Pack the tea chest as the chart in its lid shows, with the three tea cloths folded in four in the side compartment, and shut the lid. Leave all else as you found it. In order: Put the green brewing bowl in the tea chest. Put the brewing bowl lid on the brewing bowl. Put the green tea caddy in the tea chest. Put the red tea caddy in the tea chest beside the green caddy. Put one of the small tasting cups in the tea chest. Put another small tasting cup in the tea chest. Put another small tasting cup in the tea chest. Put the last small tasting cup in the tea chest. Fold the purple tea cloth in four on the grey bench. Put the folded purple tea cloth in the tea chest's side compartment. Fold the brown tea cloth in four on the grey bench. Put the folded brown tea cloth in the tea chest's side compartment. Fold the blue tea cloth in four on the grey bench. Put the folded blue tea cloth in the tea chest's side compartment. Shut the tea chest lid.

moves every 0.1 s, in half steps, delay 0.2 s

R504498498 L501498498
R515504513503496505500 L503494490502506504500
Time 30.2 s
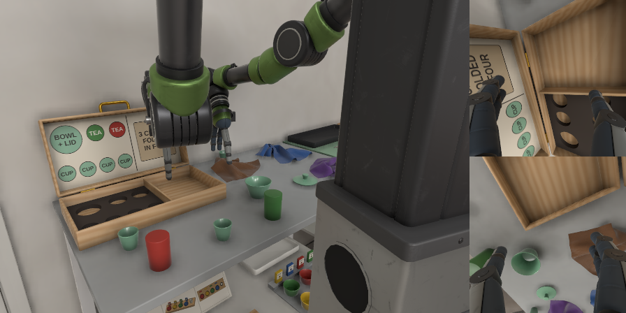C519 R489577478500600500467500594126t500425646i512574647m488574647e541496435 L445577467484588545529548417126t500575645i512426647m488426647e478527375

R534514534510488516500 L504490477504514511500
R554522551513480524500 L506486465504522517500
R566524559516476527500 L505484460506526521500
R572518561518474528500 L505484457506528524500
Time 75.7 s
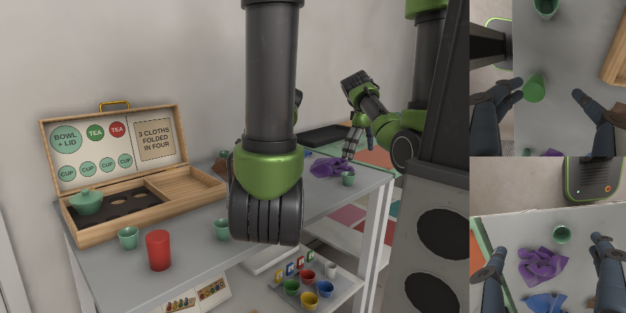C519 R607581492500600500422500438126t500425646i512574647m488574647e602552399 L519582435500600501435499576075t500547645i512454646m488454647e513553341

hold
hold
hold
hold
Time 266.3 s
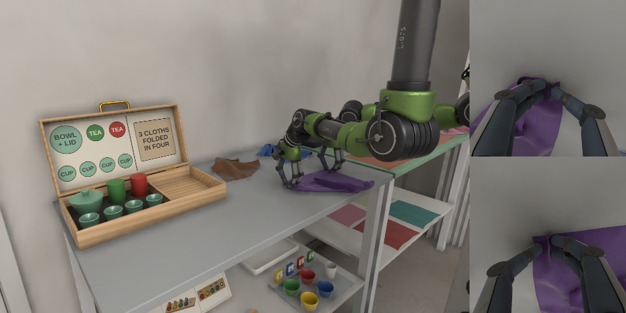C519 R592607519501600499559498419012t500484645i512513647m488512647e675541462 L546608486502600498438503578007t500513645i512490647m488488647e584541392

Rt500505500i500495500m500495500 Lt500494500i500506500m500506500
R504504498i500495500m500495500 Lt500494499i500507499m500506499
R504504498t500504501i500495500m500495500 Lt500499499m500506499
Rt500499500i500494499m500494499 Lt500494497i500506497m500505498
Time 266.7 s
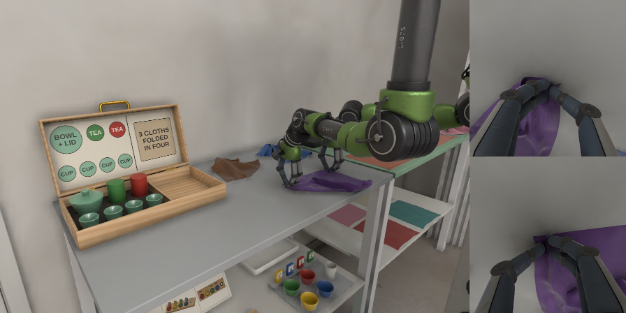C519 R592607519501600499559498419003t500488645i512508647m488507647e675541462 L546607486502600498438503578000t500510646i512495648m488494647e584541392

Ri500494500m500493499 Lt500485493i500513494m500511495
Rt500503499i500498499m500497498 Lt500477488i500518490m500517491
Rt500512496i500493497m500491496 L501504498t500475486i500520489m500518490
Rt500520491i500487493m500486492
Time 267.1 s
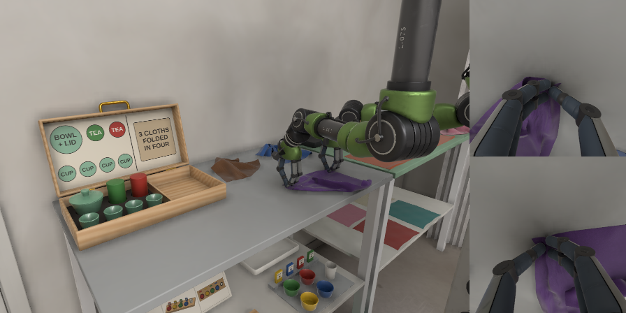C519 R592607519501600498559498419001t500487646i512505647m488505648e675541462 L546607486502600498438503578000t500510646i512496647m488496647e584541392

Rt500525487i500483490m500481490 L501504498i500519490
Lt500478488
Rt500521488
R501504498i500485492 L501506498
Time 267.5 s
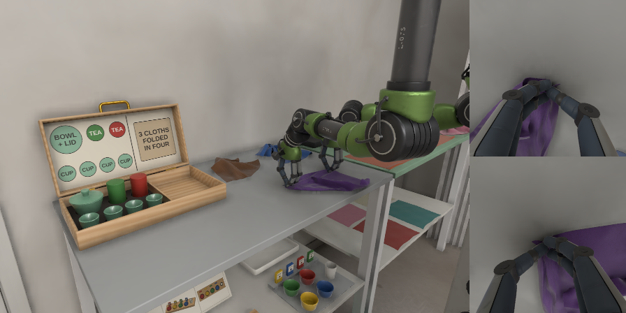C519 R592608519501600498559498419000t500491644i512503646m488504647e675541462 L546608486502600498438503578000t500507644i512497647m488496646e584541392

hold
hold
R501506498
L499504497
hold
hold
R501504498 L501506498
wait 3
R501506498
hold
hold
R500498500 L501498498
R500490500 L501488498502500501500
R499482502 L498482499
R497474501502500501500 L497474501
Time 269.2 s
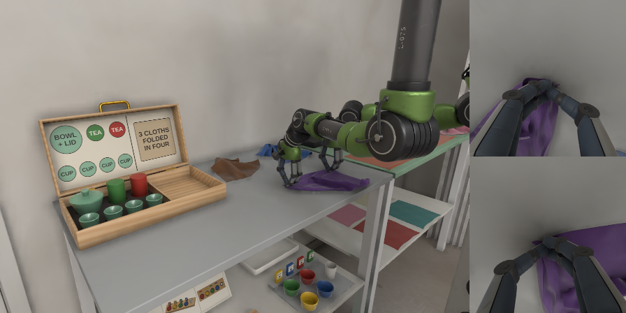C519 R592608519501600498559498419000t500492644i512502645m488504646e675541462 L546607486502600498438503578000t500507644i512497647m488496646e584541392

R497472501 L499472502502500501500
R498472499 L500472500502500501500
R497472501502498501500 L502474501503500502500
R496474502 L500476500
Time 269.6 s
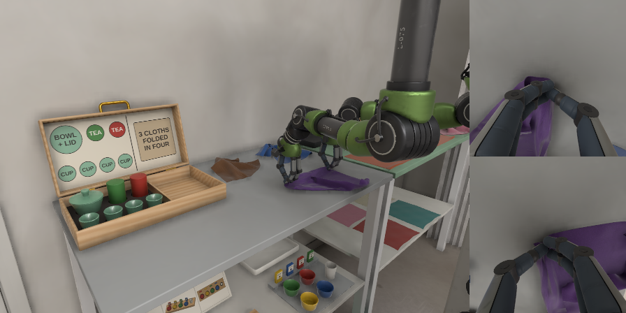C519 R592604520501600499559498419000t500492644i512502645m488504646e675541462 L546604486501600499438502578000t500505644i512501645m488496646e584541392

R499482502 L500482500
R499490502502500501500
hold
R501498498
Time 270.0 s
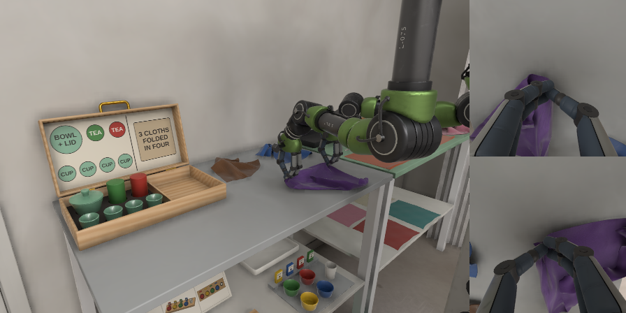C519 R591600520501600499560499420000t500492644i512502645m488504646e675541462 L546600487500600500438500578000t500505644i512501645m488496646e585541391

hold
hold
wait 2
R494476510 L495476508500498500500
R486454519 L488454516
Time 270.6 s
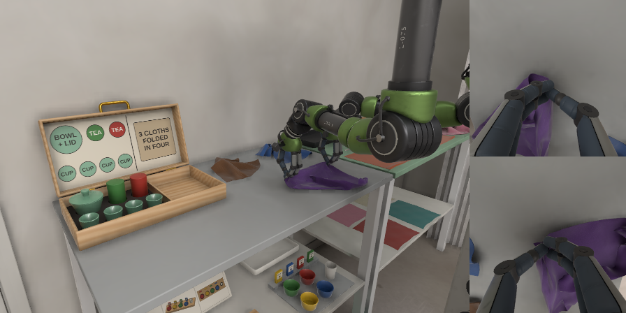C519 R591600520500600500560499420000t500492644i512502645m488504646e675541462 L546600486500600500438500578000t500505644i512501645m488496646e585541391

R479434527 L482434524500496500500
R477428530 L479428527
R477426530 L479426527500496500500
R478424531 L479424527
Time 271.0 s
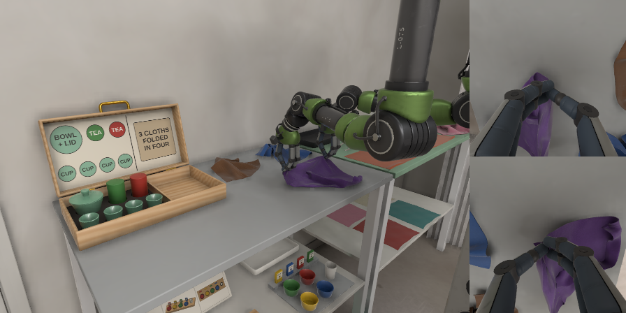C519 R589593523500600500560500420000t500492644i512502645m488504646e673541463 L544593489500600500437500578000t500505644i512501645m488496646e584541393

R477424530 L480424525500496500500
R477424530 L479424527
R477424530 L479424527499498502500
R477424530500502500500 L478424528499498502500
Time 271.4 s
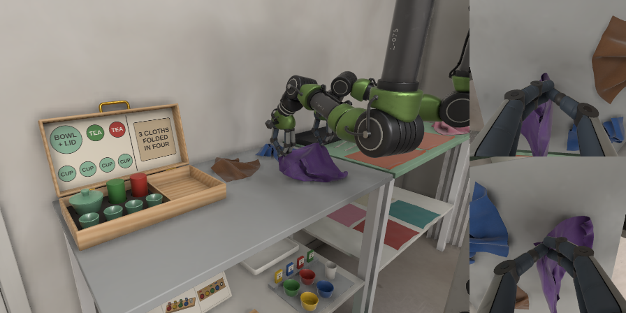C519 R585581528500600500560500420000t500492644i512502645m488504646e667541467 L540581494501600500435500576000t500505644i512501645m488496646e582541400

R477424530 L478424528
R478424528 L478424528500498500500
R478422528500502500500 L478424528500498500500
R478424528 L478422528
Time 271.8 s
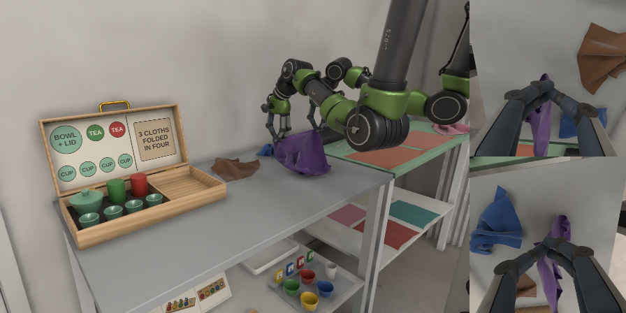C519 R581569534500600500559500419000t500492644i512502645m488504646e660540472 L536569499500600500435500576000t500505644i512501645m488496646e578540408

R478424528500502500500 L478422528500498500500
R478424528500502500500 L478424528500498500500
R478424528 L476424527
R478422528500504500500 L476424527500498500500
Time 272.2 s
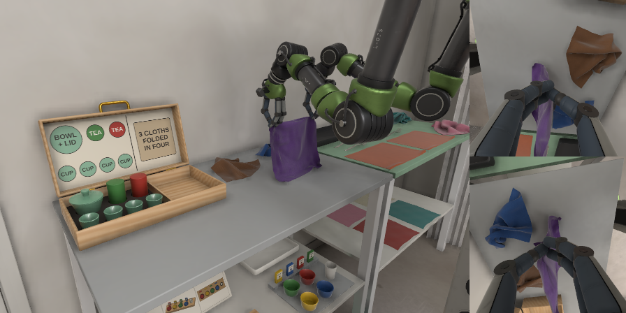C519 R577557538500600500558500419000t500492644i512502645m488504646e652538478 L532557503500600500434500575000t500505644i512501645m488496646e575539417

R478422528 L476424527500496500500
R480426528 L479428527
R486446519 L486446519
hold
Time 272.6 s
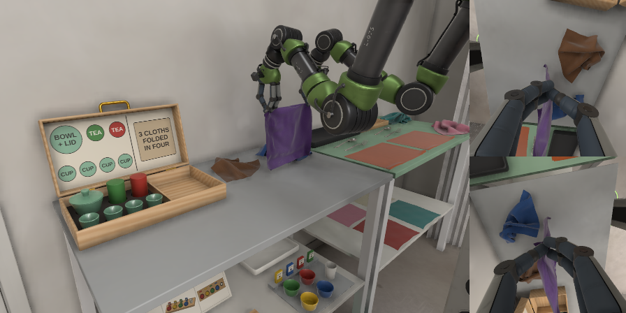C519 R573545543500600500557500418000t500492644i512502645m488504646e643535485 L528545508500600500433500574000t500505644i512501645m488496646e570536426

hold
R501496498
hold
hold
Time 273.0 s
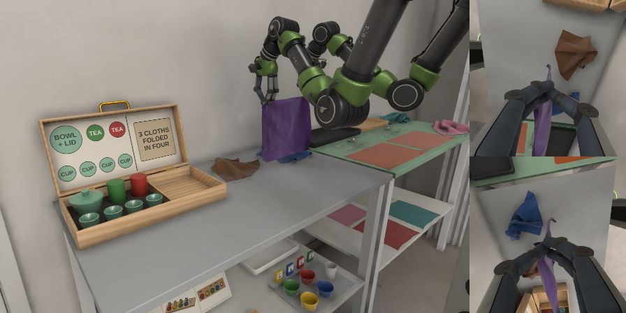C519 R571540545500600499557499418000t500492644i512502645m488504646e639533488 L527540510500600500432500573000t500505644i512501645m488496646e567533432

hold
hold
hold
hold
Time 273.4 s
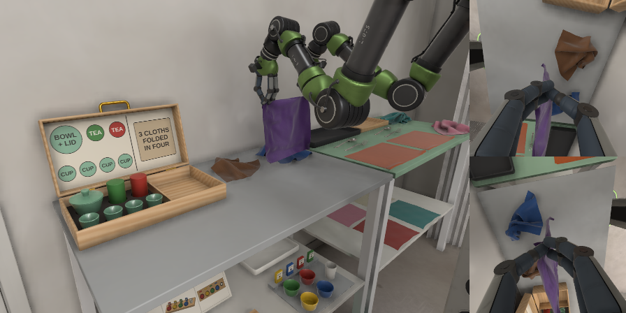C519 R571540545500600500557499418000t500492644i512502645m488504646e639533488 L527540510500600500432500573000t500505644i512501645m488496646e567533432

hold
hold
hold
hold
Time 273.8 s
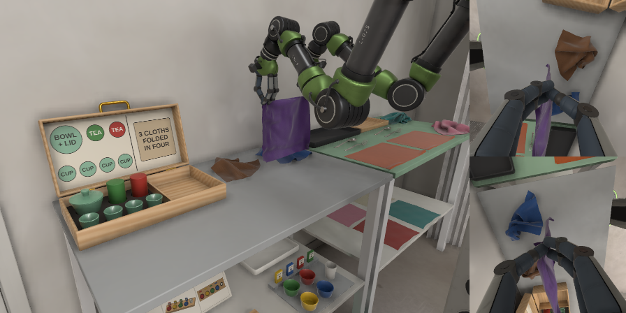C519 R571540545500600500557500418000t500492644i512502645m488504646e639533488 L527540510500600500432500573000t500505644i512501645m488496646e567533432

hold
hold
hold
hold
